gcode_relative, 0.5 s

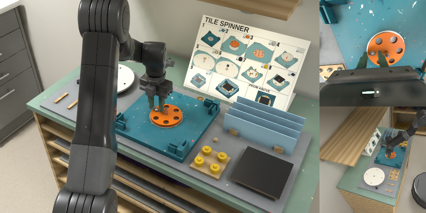R 595 161 64, -1 -1 -100, 1 -100 1, 31. Base. Camera -212 -373 888, 64 41 -65, 53 -85 -1

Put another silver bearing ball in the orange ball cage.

G91 G1 X-27.9 Y80.5 Z29.1
